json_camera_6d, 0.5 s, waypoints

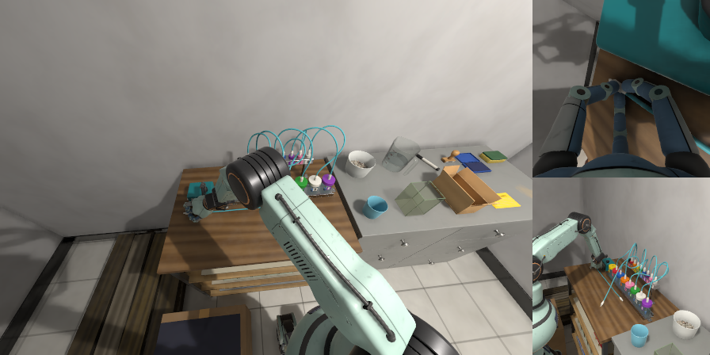R -339 157 832, -72 35 60, 67 56 49, 7, tips 0 -12 146, 11 3 145, -11 3 146. Base. Head -6 50. Camera 1552, 0 -64 -77
{"arm": {"position": [-0.339, 0.157, 0.832], "rotation": [0.166, -0.753, 0.637, 0.673, 0.558, 0.485], "gripper": 0.007, "thumb": [0.000, -0.012, 0.146], "index": [0.011, 0.003, 0.145], "middle": [-0.011, 0.003, 0.146]}, "base": [0.000, 0.000, 0.000], "head": [-0.105, 0.872]}

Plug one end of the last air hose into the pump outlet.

{"arm": {"position": [-0.339, 0.156, 0.831], "rotation": [0.166, -0.753, 0.637, 0.673, 0.558, 0.485], "gripper": 0.027, "thumb": [0.000, -0.018, 0.146], "index": [0.019, 0.014, 0.147], "middle": [-0.019, 0.014, 0.147]}, "base": [0.000, 0.000, 0.000], "head": [-0.106, 0.872]}
